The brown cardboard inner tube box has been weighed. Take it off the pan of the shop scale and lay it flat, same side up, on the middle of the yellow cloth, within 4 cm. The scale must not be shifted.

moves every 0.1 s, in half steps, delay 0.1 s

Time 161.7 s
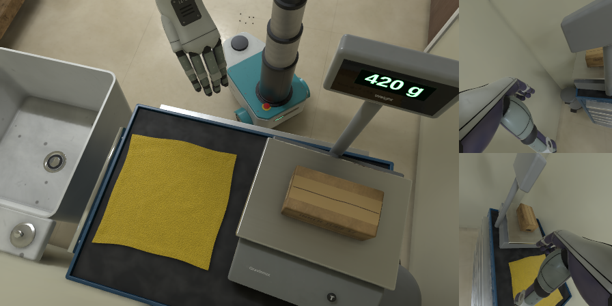C569 R486625344500600500550500413093t515490622i521603619m504605623r487605619l472601598e431567434 L600607361500600500450500586093t515510622i521397619m504395623r487394619l472399598e644588436

hold
Rt500498500i500502499
Rt500491498i500510495m500506497r500503499
Rt500482493i500519489m500516491r500511494l499506496
Rt500478486i500522484m500522484r500518489l498513490
Rt499483487i500515487m500520484r500523482l497519482
Rt499491491i500509490r500516486l497516482
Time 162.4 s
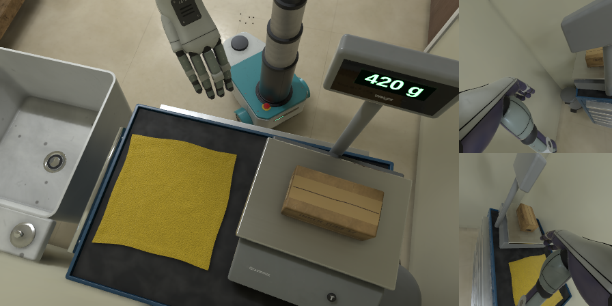C569 R486625344500600500550500413093t515469613i521625606m504624611r487620611l470611592e431567434 L600607361500600500450500586093t515510622i521397619m504395623r487394619l472399598e644588436

Rt500496495m500505495r500508492
Rt501498497r500503497
Ri500499501m500499501r500499501l501499501
R505506490500502494500t500503501i500495504m500495504r500494505l502496505
R512516471502504485500t500507504i500491507m500492507r500491508l503494508
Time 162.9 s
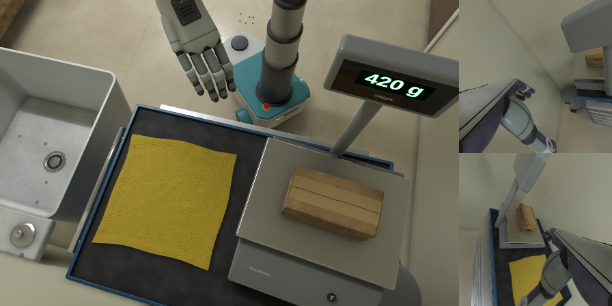C569 R486625343500600500550500413093t515463605i521630600m504631604r487631601l468623578e431567434 L600607361500600500450500586093t515510622i521397619m504395623r487394619l472399598e644588436

R520526450504506478500t500509508i500490509m500490509r500489509l502493508 L500500500
R528534435506510471500t500510508i500489509m500489509r500492507l502493508
R537538428507514467500t500511507i500496504m500495504r500494504l501497503
R541538423507516469500t500505503i500496503m500495503r500496503l501497503
R546534419508516470500i500497502l500497503
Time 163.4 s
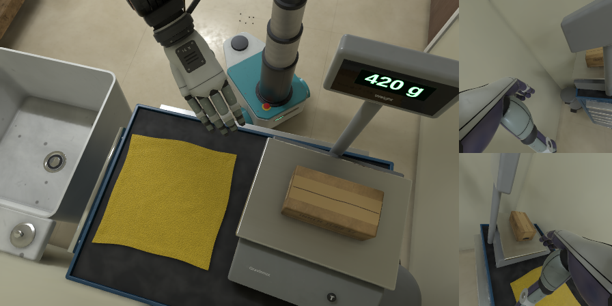C569 R493633330522597504542494410093t515475614i521617611m504618615r487619612l471614589e431580420 L600607360500600500450500586093t515510622i521397619m504395623r487394619l472399598e644588436

R552530417508518472500r500498501
R556526418507522475500t500501500
R559522419508522477500
R563516420507524481500t500507503i500495502m500497501
R570510422508526485500t500501500i500500499m500500501
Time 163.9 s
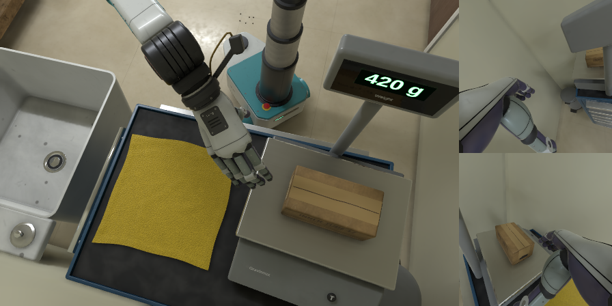C569 R510641306548587506522494403093t515479617i521614613m504615617r487616613l471611591e439612399 L600607361500600500450500586093t515510622i521397619m504395623r487394619l472399598e644588436

R579506430507526488500i500501499m500501500
R585502436505526490500
R584500447503526495500i500501500 L499498502
R579498459502526499500
R570496475502522499500
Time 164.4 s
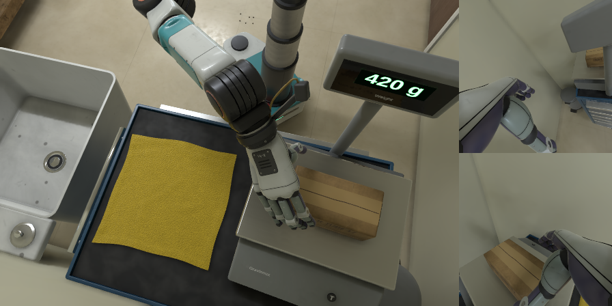C569 R532643288557582499498500400093t515480617i521614613m504616617r487616613l471611591e463629383 L600607361500600500450500586093t515510622i521397619m504395623r487394619l472399598e644588436

R557496487500518500500
R534496496501512502500
R514496498
hold
hold
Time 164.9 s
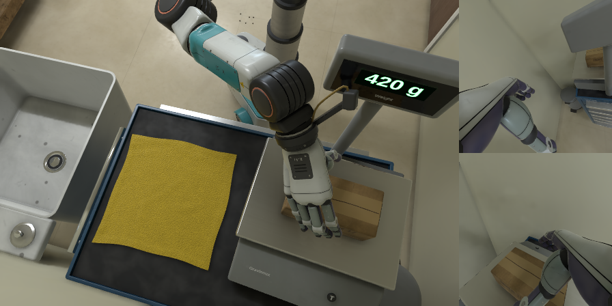C569 R542643285556583494487501401093t515480617i521614613m504616617r487616613l471611591e474631377 L600607361500600500450500586093t515510622i521397619m504395623r487394619l472399598e644588436

hold
hold
R499498502
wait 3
R504516501t500502501i500499501m500497502r500499501l500498501e496500501
R507532502t500505503i500495504m500494504r500495503l500495504
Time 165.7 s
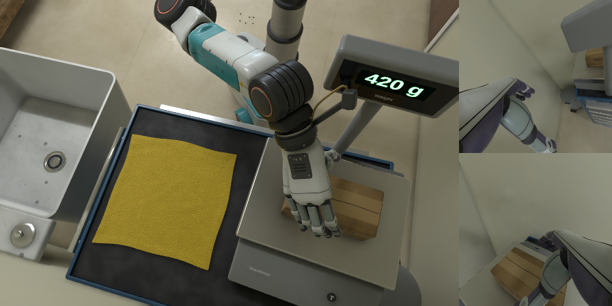C569 R542643285556583494487501401093t515480617i521614613m504616617r487616613l471611591e474631378 L600607361500600500450500586093t515510622i521397619m504395623r487394619l472399598e644588436

R509538501t500509504i500492505m500491505r500492505l500492506
R509536501t500510504i500490505m500489504r500490505l501491506
R506532500i500490504m500489502r500489503l501492505
R506526500t500505502i500490504m500489501r500489501l501492504
R504522501t500504501i500492503m500494501r500494500l500494503
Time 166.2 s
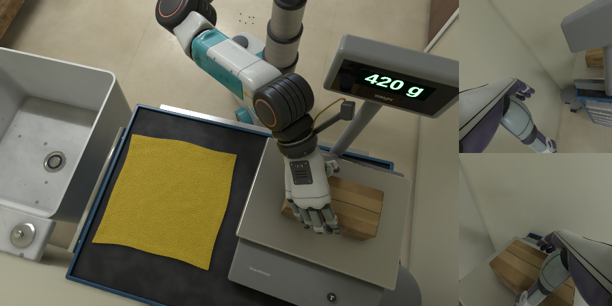C569 R544652285556583494487501401093t515490621i521603619m504603622r488604619l472601599e474633378 L600607361500600500450500586093t515510622i521397619m504395623r487394619l472399598e644588436

R504516501t500505500i500504498m500496500r500495500
R502510501t500499499i500501500m500499500r500497500l500498501
Rt500505501i500495501m500498500r500497500l500508496
Rt499514502i500489503m500495500r500498500l500507496
Rt499522502i499489502m500493500l499504498
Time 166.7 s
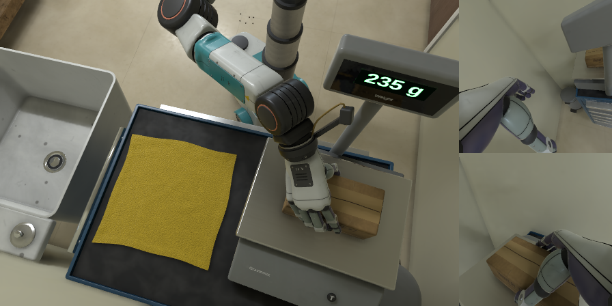C569 R545655285556583494487501401091t516492622i521601620m504596623r488595619l472597601e474635379 L600607361500600500450500586093t515510622i521397619m504395623r487394619l472399598e644588436

Rt499522502i499490502m500495500l499501499
Rt499524502i499487503m500491500r500497500l500501499
Rr500496500
Rl500502499
hold
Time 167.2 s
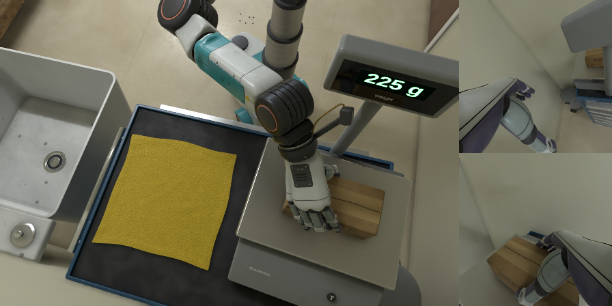C569 R545655285556583494487501401086t516495623i522599621m504595623r488592619l472602597e474635379 L600607361500600500450500586093t515510622i521397619m504395623r487394619l472399598e644588436

Rt499524501r500496501
R500500500
R500492500
R500478500t499524501i499489502m500493500r500499500l500499501
R500454500
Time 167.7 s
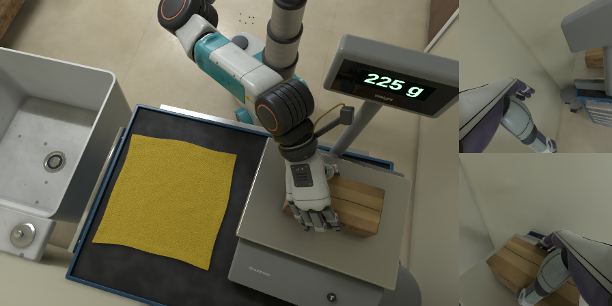C569 R545655285556583494487501401086t515494622i522597621m504593623r488591620l472604597e474635379 L600607361500600500450500586093t515510622i521397619m504395623r487394619l472399598e644588436

R501436502
R499452502t503524502l500498501
R499480502
hold
Ri499490502l500501499
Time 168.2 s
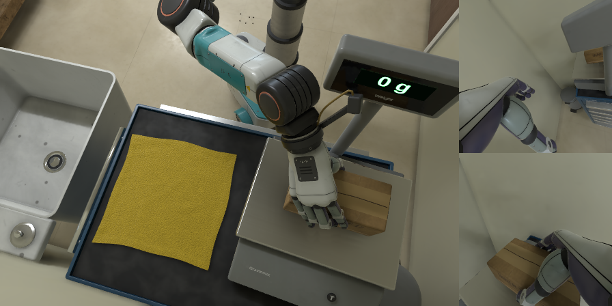C569 R545646285556583494487501401086t513495623i521597621m503594623r487592620l472601598e475632377 L600607361500600500450500586093t515510622i521397619m504395623r487394619l472399598e644588436

R495494504
R473492506
R442490507499500498500
R414486512
R400482514
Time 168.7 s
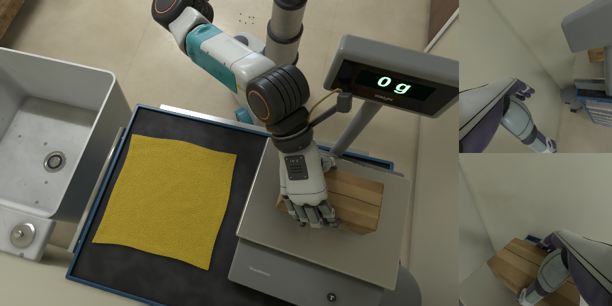C569 R539645286556582494487501401086t514495623i521597621m503594623r487592620l472602597e470631379 L600607360500600500450500586093t515510622i521397619m504395623r487394619l472399598e644588436

R396480515499500498500
R394484516
R392488516e433460541
R391492514501500498500
R393498514
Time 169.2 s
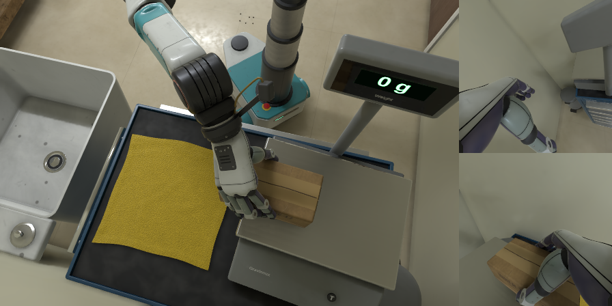C569 R511642289557582493487501401086t514495623i521597621m503594623r487592620l472602597e451624389 L600607360500600500450500586093t515510622i521397619m504395623r487394619l472399598e644588436

R395510513
R397522511
R399534510t503525501i499491502m501492500l500501500
R405548512
R414556512
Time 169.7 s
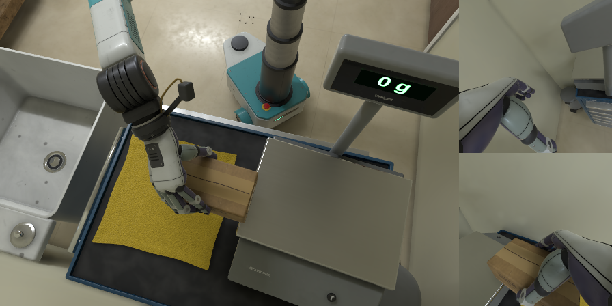C569 R485646292558581494487502401086t514495623i521597621m503594623r487592620l472603597e439614400 L600607361500600500450500586093t515510622i521397619m504395623r487394619l472399598e644588436

R426564512t503524501l500499501
R435564514
R446562514t502524501l500498501
R457558515
R467554514
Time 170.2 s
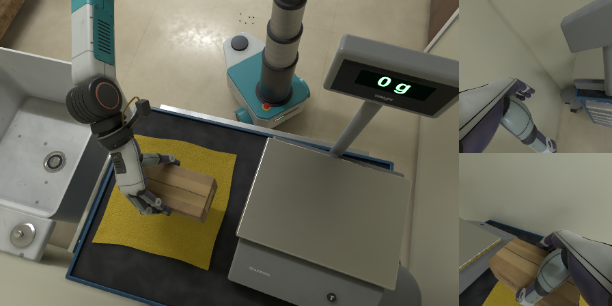C569 R464663294558581494487502401086t515495623i521597621m503594623r487592619l472602598e437613403 L600607360500600500450500586093t515510622i521397619m504395623r487394619l472399598e644588436

R474546510r500498500l500501499
R481540508
R488532508
R494524506
R499516502
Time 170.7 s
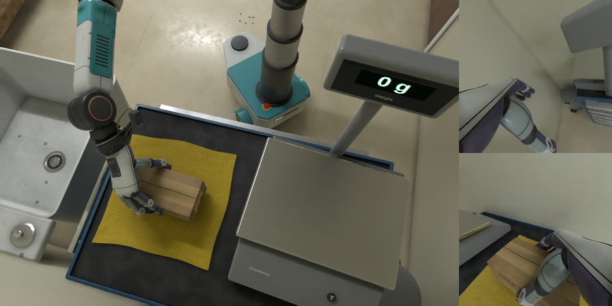C569 R456678297558581494487502401086t515495623i521597621m503594623r487592619l472602597e438620403 L600607360500600500450500586093t515510622i521397619m504395623r487394619l472399598e644588436

hold
hold
hold
R501500502499500498500t500518501i500493501m501494500l500501500
R501498502t500506501i500498501m500498500r500499500
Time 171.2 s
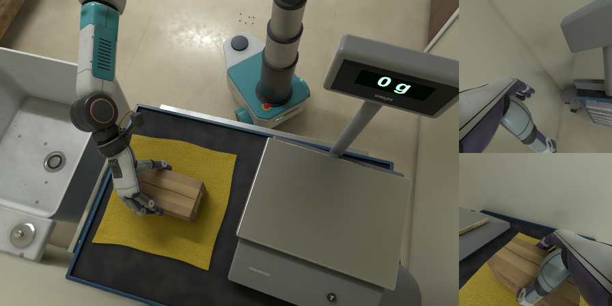C569 R456680297558581494487502401086t515495623i521597621m503594623r487591619l472602597e438622403 L600607361500600500450500586093t515510622i521397619m504395623r487394619l472399598e644588436

Rt500499500i500501500m500501500r500501500
Rl500501499
R500496500i500501500m500501500r500501500l500502498
R498494501t501501501m500501500r500502500
R496486501t501499500i500503499m500503500r500503500l500503498
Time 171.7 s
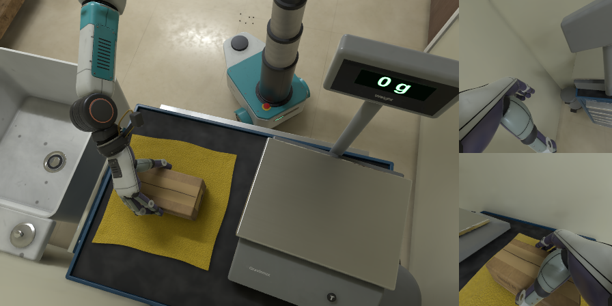C569 R456680297559581493487501401090t514492622i521599621m503595623r487593619l472604596e438622403 L600607361500600500450500586093t515510622i521397619m504395623r487394619l472399598e644588436

R494476502t501494497i500507497m500509500r500506500l500506496
R490460503t500489494i500510496m500514497r500511499l499508493e491460499
R485446505t498490494i500507496r501513497l500506495
R478430505t500496498m501507497r500511497
R480422504t501501501r500507498l500500501
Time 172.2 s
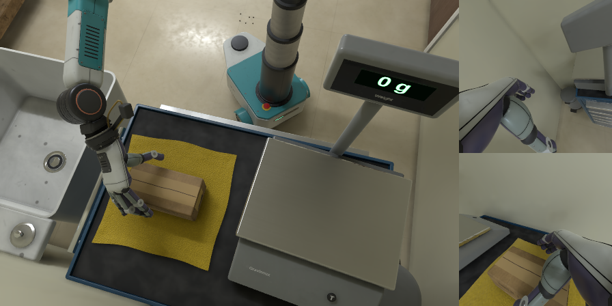C569 R453670298559581493487501401093t514481617i521609617m503609621r487606618l471613589e436614404 L600607361500600500450500586093t515510622i521397619m504395623r487394619l472399598e644588436

R480420502t500503502l500498502e498436501 Le500500500
R478424505t501503501l500497502e497456503
R480438504t500502500l500498502e496474507
R485456505t500501500l500498502e497486503
R492478502l500498502e498498501
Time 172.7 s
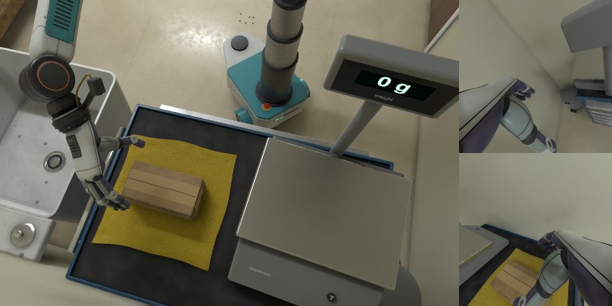C569 R448652298559581493487501401093t515484618i521609616m504611620r487611616l472611591e435599405 L600607361500600500450500586093t515510622i521397619m504395623r487394619l472399598e644588436

Rl500497502
R500498500l500497502
hold
hold
hold
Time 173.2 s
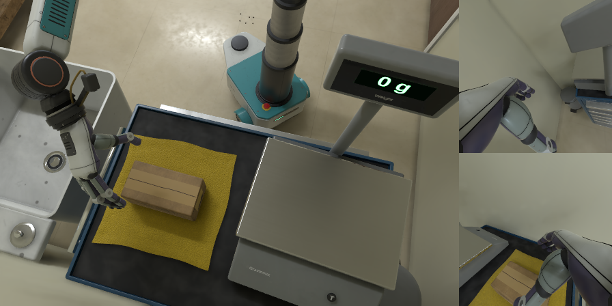C569 R447649298559581493487501401093t515485619i521609616m504611620r487611616l472607594e435599405 L600607361500600500450500586093t515510622i521397619m504395623r487394619l472399598e644588436

hold
hold
hold
hold
hold
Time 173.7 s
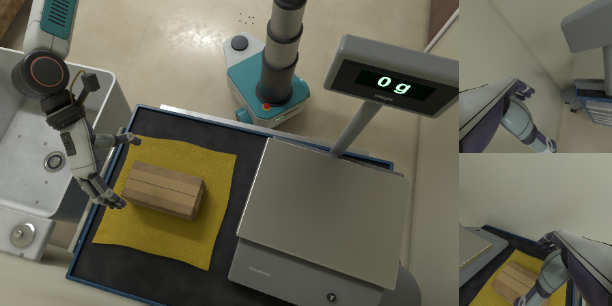C569 R447649298559581493487501401093t515485619i521609616m504611620r487611616l472607594e435599405 L600607361500600500450500586093t515510622i521397619m504395623r487394619l472399598e644588436

done
